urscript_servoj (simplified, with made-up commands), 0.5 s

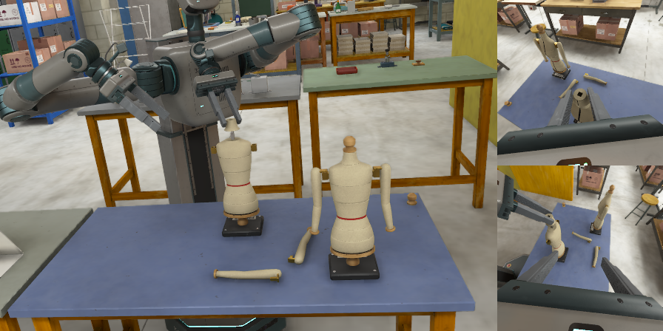R joints 83 96 -57 123 -61 72 -19, 453 -408 430, 43 51 -74, 77 -64 0, 108. L joints 111 -8 -90 123 -116 97 116, 463 -181 371, 70 -19 -69, -26 -97 0, 38. Torso joints 677. Base. Camera 1615 -989 759, -75 56 -36, 62 77 -10
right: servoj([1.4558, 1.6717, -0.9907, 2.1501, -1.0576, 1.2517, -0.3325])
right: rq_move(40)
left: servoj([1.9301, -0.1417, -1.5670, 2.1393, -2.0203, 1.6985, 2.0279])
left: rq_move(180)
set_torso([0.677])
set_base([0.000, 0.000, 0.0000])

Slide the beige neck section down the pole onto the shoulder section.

left: servoj([1.8847, -0.1563, -1.6248, 2.1553, -2.0810, 1.6961, 2.0646])
left: rq_move(197)
set_base([0.000, 0.000, 0.0002])
